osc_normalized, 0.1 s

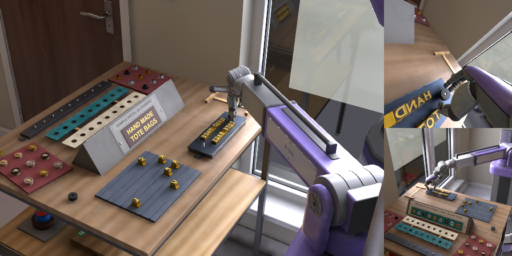R 588 -496 43, -1 1 -100, 45 -90 -1, 35, tips 15 22 122, 24 73 123, 6 71 123, -8 30 72, -18 31 65. Base. Camera -88 932 1021, 42 -72 -55, -86 -51 1

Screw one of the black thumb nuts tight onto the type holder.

[0.000, 0.002, 0.005, -0.001, 0.003, 0.320, 0.28, 0.000, 0.000, 0.000, 0.000, 0.000, 0.000, 0.000, 0.000, 0.000, -0.001, 0.000, 0.010, -0.003, 0.002, 0.011, 0.000, 0.000, 0.000]
